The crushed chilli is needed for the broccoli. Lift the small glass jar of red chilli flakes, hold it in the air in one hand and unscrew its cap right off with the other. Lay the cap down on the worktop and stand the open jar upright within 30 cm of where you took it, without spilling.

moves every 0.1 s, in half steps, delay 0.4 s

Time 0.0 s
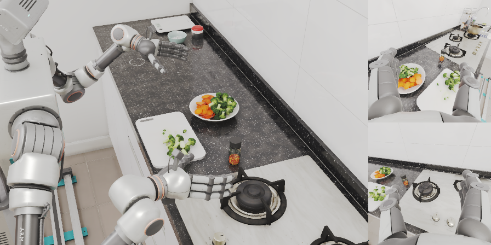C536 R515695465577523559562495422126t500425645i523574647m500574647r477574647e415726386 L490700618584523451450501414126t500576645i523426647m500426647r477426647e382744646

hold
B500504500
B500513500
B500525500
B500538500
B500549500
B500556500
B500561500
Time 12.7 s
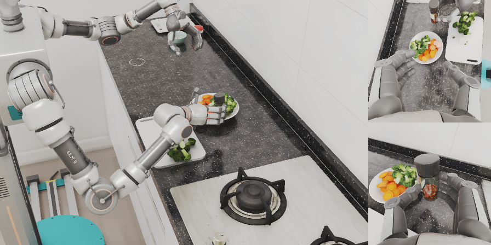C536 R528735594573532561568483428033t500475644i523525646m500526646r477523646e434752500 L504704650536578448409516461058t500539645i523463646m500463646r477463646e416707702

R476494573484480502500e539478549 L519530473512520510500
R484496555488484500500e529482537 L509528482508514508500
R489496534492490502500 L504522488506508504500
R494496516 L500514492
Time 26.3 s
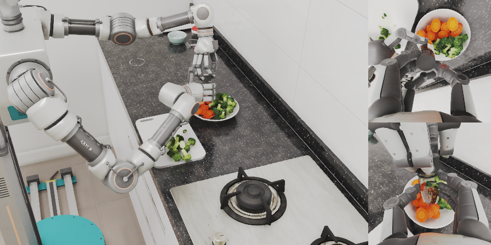C536 R520735624553539575585479451034t500473644i523524646m500525646r477525646e448747516 L523721632509593464560524576030t500516645i523473646m500469646r477509638e439689667

L490502506489400538500
Rt500534484i500482494r500481494 L490502502491398538500
L490500500491404536500
L490500500491424530500
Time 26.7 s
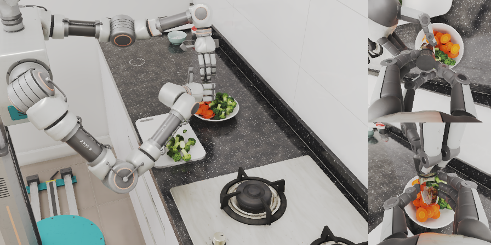C536 R520735624553539575585479451034t500473644i523524646m500525646r477525646e448747516 L521722634509593464483537591030t500516645i523473646m500469646r477509638e438692668

L494498500495448520500
L496492502498474510500
L498488504
L498492504
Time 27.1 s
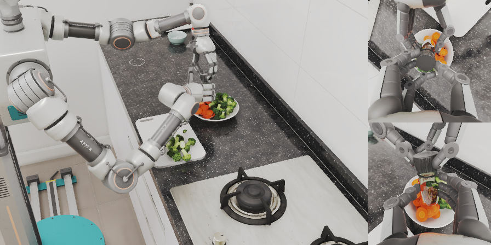C536 R520735624553539575585479451034t500473644i523524646m500525646r477525646e447747516 L519722634510593464419528551030t500516645i523474646m500469646r477509638e437696669

hold
hold
L500500500
hold
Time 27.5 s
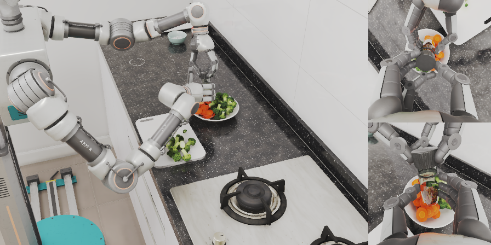C536 R520735624553539575585479451034t500473644i523524646m500525646r477525646e447747516 L519720635510593464410523536030t500516645i523473646m500469646r477509638e436696670

hold
hold
hold
hold
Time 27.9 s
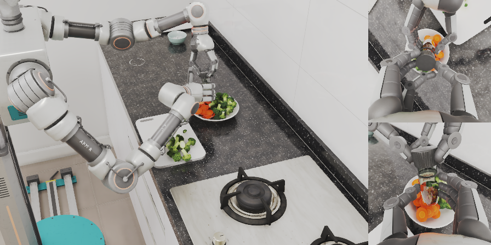C536 R520735624553539575585479451034t500473644i523524646m500525646r477525646e447747516 L518720635509593464410523536030t500516645i523473646m500469646r477509638e436696670

hold
L498492502
L496484506
L490476512502502500500
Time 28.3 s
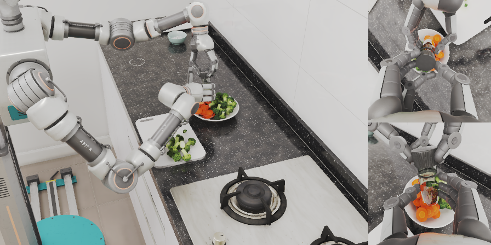C536 R520735624553539575585479451034t500473644i523524646m500525646r477525646e447747516 L518720635509593464410523536030t500516645i523473646m500469646r477509638e436696670

R500500498 L482476517504506500500
R502500490502502500500 L465492521508512500500
R507500476504506500500 L447512524514518502500e481528537
R513500456508512498500 L435528522520524501500e473532549
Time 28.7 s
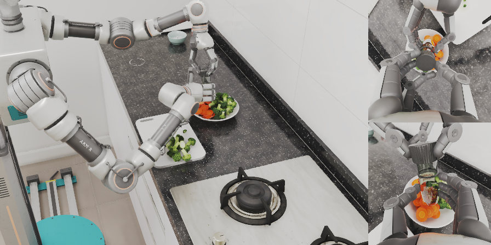C536 R520735624553539575585479451034t500473644i523524646m500525646r477525646e447747516 L518718636509593465410523537030t500516645i523474646m500469646r477509638e436695670

R516500439512516498500 L427540522522528501500e468526563
R520500427514518498500 L421546522522530501500e464516573
R522502423514520498500 L419546522522530501500e462504575
R522502423514520498500 L421548522522528503500e464492571
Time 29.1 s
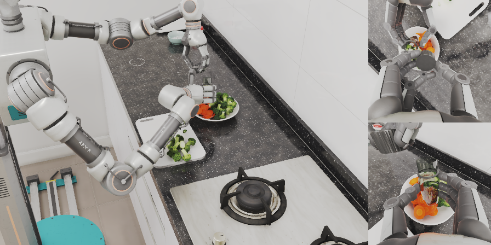C536 R521735620556537574583480448034t500473644i523524646m500525646r477525646e446747515 L509718640506596472414520548030t500516645i523474646m500469646r477509638e434698676

R524502421514520498500 L425550522522526503500e466482567
R524502421514520498500 L435558518516522504500e466490555
R524500421516520498500 L444566516510516504500
R524502421516522498500 L458576513506510502500
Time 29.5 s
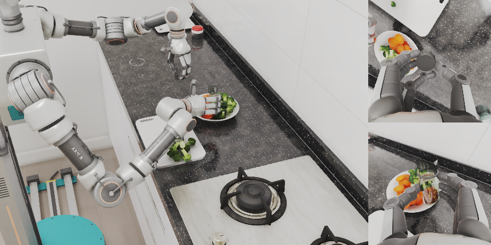C536 R526735602567528568573485434034t500473644i523524646m500525646r477525646e437751504 L490729646502599490429508570030t500516645i523474646m500469646r477509638e424702695

R524502423514522498500e460516487 L472584509
R524502423514520498500e464514489 L480578507
R524504425514518498500 L486564504
R522512429510516498500 L492548502
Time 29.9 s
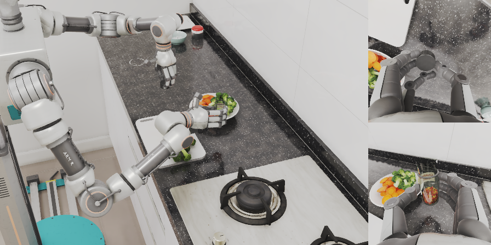C536 R531735587576520561564491424034t500473644i523524646m500525646r477525646e431753498 L478741650501600499437501578030t500516645i523474646m500469646r477509638e419702703

R518520435508512498500 L496534500
R516526443 L498522500
R517532449 L500512500t500480491i500517495m500518495
R515534456 L502506500t500493498i500506499m500506499
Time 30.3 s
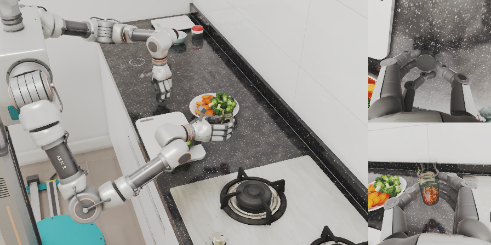C536 R536736570585513552552499415034t500473644i523524646m500525646r477525646e423755494 L474756651500600500438500579030t500516645i523474646m500469646r477509638e413710705

R513532460 Lt500501500i500499500m500499500r500499500
R509524470500502500500 L500500500t500501500i500499500m500499500r500498500
R505514480 Lt500502500i500499500m500499500
R502508492 Lt500502500i500498500m500498500r500497501
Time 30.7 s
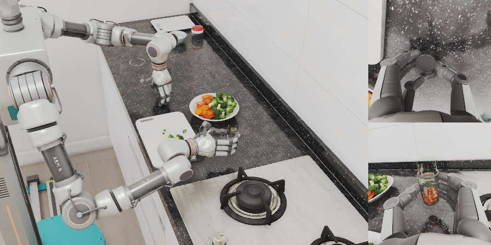C536 R540742558586511549549501413034t500473644i523524646m500525646r477525646e421752485 L474761651500600500438500579030t500517645i523473646m500468646r477509638e411713705

R502502498 Lt500507500i500495500m500495500r500490503
Lt500516499i500487500m500488500r500479505
R500498500 Lt500519500i500484500m500484501r500465507
Lt500519500i500484500m500484500r500462505
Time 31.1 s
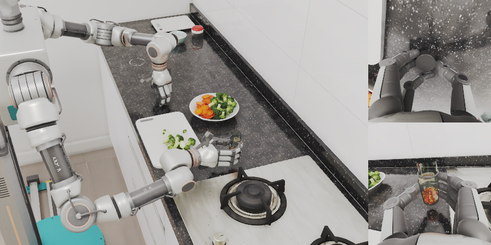C536 R542747552587511548548501412034t500473644i523524646m500525646r477525646e422747478 L474761651500600500438500579035t500519645i523471646m500466646r477507638e411713705

Li500491500m500491500r500471503
Lt500507500i500497500m500497500
Li500502500m500502500r500492500
R500504500 Li500503500m500503500
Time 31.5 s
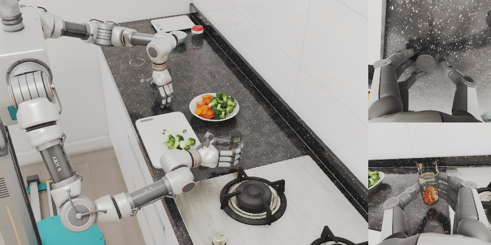C536 R542747552587511548548501412034t500473644i523524646m500525646r477525646e422747477 L474761651500600500438500579063t500534645i523458647m500453647r477482645e411713705

R500510500 Li500504500m500504500
R500520500 Li500505500m500505500
R500530500 Lm500505500
R500530500 Lm500505500
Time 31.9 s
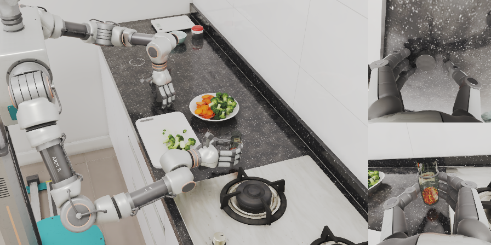C536 R542747552587511548548501412034t500473644i523524646m500525646r477525646e422747477 L474761651500600500438500579076t500542645i523453647m500449647r477460646e411713705

R498526500 Lm500505500
R500518500 Lm500504500
R500510500t500529487i500484495m500484495r500484495
R500504500t500513496i500493498m500493498r500493498
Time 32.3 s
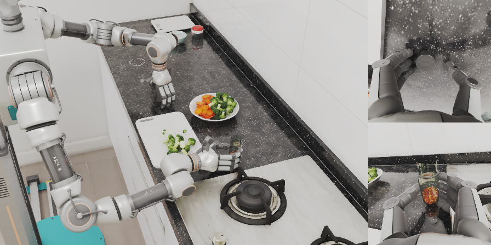C536 R542752552587511548548501412034t500473644i523524646m500525646r477525646e423746476 L474761651500600500438500579071t500543645i523458647m500454647r477459646e411713705

Rt500499500i500501500m500501500r500501500
Rt500499500i500501500m500501500
Rt500499500i500502500m500501500r500501500
Rt500499500i500502500m500502500r500502500
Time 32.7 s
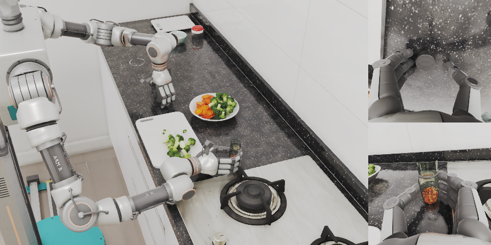C536 R542755552587511548548501412034t500473644i523524646m500525646r477526646e423745476 L474761651500600500438500579067t500543645i523458647m500458647r477459646e411713705

Rt500496500i500505500m500505500r500505500
Rt500488500i500511500m500511500r500510500
Rt500485500i500515500m500514500r500514500
Rr500511500
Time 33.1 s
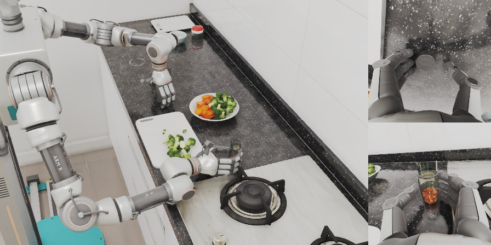C536 R542755552587511548548501412039t500471644i523527646m500527646r477528646e423745476 L474761651500600500438500579067t500543645i523458647m500458647r477459646e411713705

Rt500493500
hold
hold
hold
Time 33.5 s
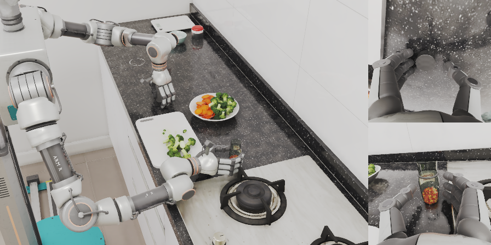C536 R542755552587511548548501412061t500460644i523538647m500539646r477538646e423745476 L474761651500600500438500579067t500543645i523458647m500458647r477459646e411713705

R494498496 L500492500
R486492492 L500482500
R476484485 L498468500
R467478481 L496456498502502496500t500503500i500497500m500498500r500497500
R461470479498500502500 L492448498504506488500t500509500i500492500m500492500r500491500
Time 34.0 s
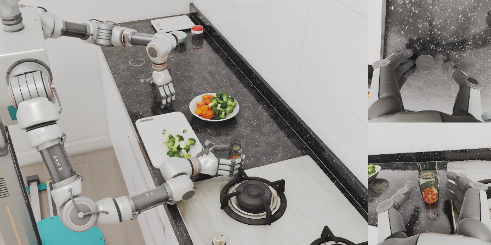C536 R542755552587511548548501412069t500456644i523543646m500542646r477542646e423745476 L474761651500600500438500579067t500543645i523458647m500458647r477459646e411713705

R457462477496500508500t500498500i500502500m500502500r500503500 L490444500503510482500t500514500i500487500m500487500r500486500
R455448477492498514500t500492500i500508500m500508500r500508500 L484444500503514476500t500518500i500483500m500483500r500483500
R453438477487498522500t500487500i500513500m500513500r500513500 L480444499505516472500t500517500i500482500m500482500r500483500
R453432475483500527500t500483500i500517500m500517500r500517500 L482444501505516470500t500520499i500486500m500483500r500484500
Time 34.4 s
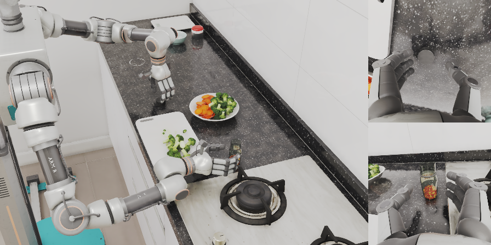C536 R536752548587512548548500412069t500456644i523543646m500542646r477542646e418746473 L474753651503600501439501579069t500544645i523457647m500457647r477457646e412710706

R453430473483502531500t500480500i500518500m500516500r500518500 L482444501505516470500t500517499i500487500m500486500r500486500
R457430475483500531500t500480500i500518500m500514501r500518500 L482444499505516468500t500511499i500491499
R461436477485500526500t500484500i500510501m500514500r500510501 L482446499505514470500
R471452483489500520500i500507500r500507500 L482448501505514472500i500498500
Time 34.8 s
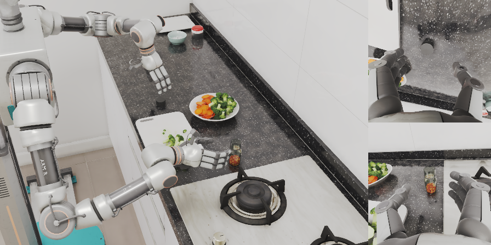C536 R526740543584527547549500413086t500448645i523552647m500552647r477552647e410747472 L471740651523597503449509586107t500562646i523437647m500437647r477438647e409705712

R482470491492500514500t500496500 L484452500505514474500
R492484496494500508500t500499500 L488466500503510480500
L494478500502506488500
L498490500502504494500
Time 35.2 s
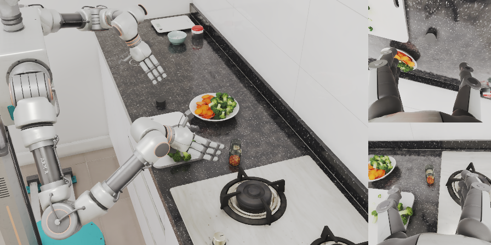C536 R516726538577548542548500412126t500426645i523571647m500572647r477572647e416740465 L467728651545589502462517591126t500575645i523427646m500426647r477426647e403701718

hold
hold
hold
hold
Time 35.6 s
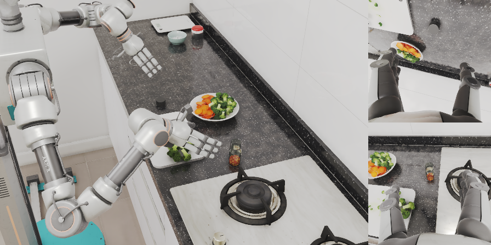C536 R514724537574553541548499412126t500424645i523574647m500574647r477574647e420735462 L465721651557582501472519594126t500576645i523426647m500426647r477426647e399698722

hold
hold
hold
hold
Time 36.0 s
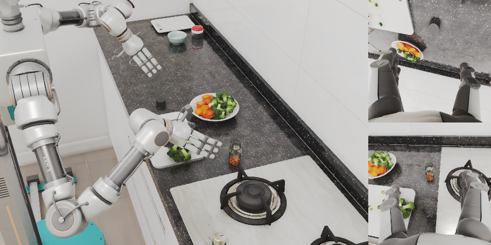C536 R514724537574553541548499412126t500424645i523574647m500574647r477574647e420735462 L465721651557582501472518594126t500576645i523426647m500426647r477426647e399698722

hold
hold
hold
hold
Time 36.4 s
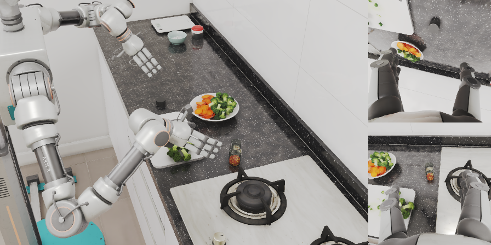C536 R514724537574553541548499412126t500424645i523574647m500574647r477574647e420735462 L465721651557582501472518594126t500576645i523426647m500426647r477426647e399698722

done
